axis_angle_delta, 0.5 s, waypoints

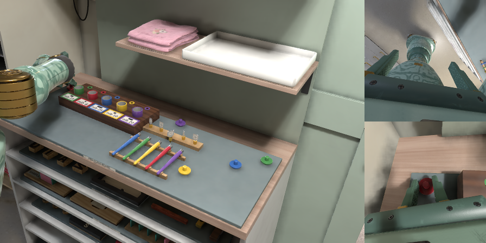R 763 -249 903, 68 -29 -67, -39 -92 0, 30. L 349 -1 1213, 0 0 -100, 0 -100 0, 110. Base. Camera -735 -529 1609, 84 -13 -52, -12 -99 5

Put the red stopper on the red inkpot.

right position: -0.5 -0.4 1.6; rotation: 0.28 -0.93 0.24 0.1; gripper: 0.0
left position: 0.0 0.0 0.0
base: 0.0 0.0 0.0
